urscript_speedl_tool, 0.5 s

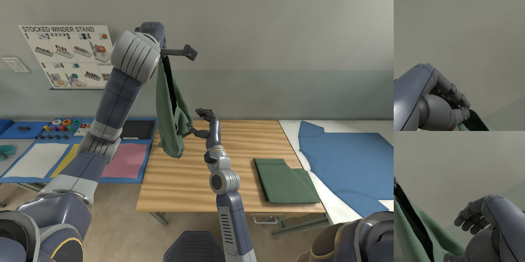R -9 356 370, -73 9 68, 59 -42 69, 44, tips 15 17 124, 21 77 126, 4 77 125, -12 78 121, -28 79 110. L -111 176 498, -5 71 70, 5 70 -71, 0, tips 15 -39 125, 21 -50 126, 3 -47 126, -13 -47 121, -28 -49 110. Base. Head 0 49. Camera 966, 0 75 66, 100 0 0

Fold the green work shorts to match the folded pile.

speedl(in_tool([0.004, 0.010, 0.030, -0.04, -0.01, 0.09]), a=5) # right
rq_move(138) # right
set_thumb([0.000, 0.000, 0.000]) # right
set_index([0.000, 0.000, 0.000]) # right
set_middle([0.000, 0.000, 0.000]) # right
set_ring([0.000, 0.000, 0.000]) # right
set_little([0.000, 0.000, 0.000]) # right
speedl(in_tool([0.001, 0.000, 0.000, 0.00, 0.00, 0.00]), a=5) # left
rq_move(255) # left
set_thumb([0.000, 0.000, 0.000]) # left
set_index([0.000, 0.000, 0.000]) # left
set_middle([0.000, 0.000, 0.000]) # left
set_ring([0.000, 0.000, 0.000]) # left
set_little([0.000, 0.000, 0.000]) # left
set_base([0.000, 0.000, 0.000])
set_head([0.00, 0.00])
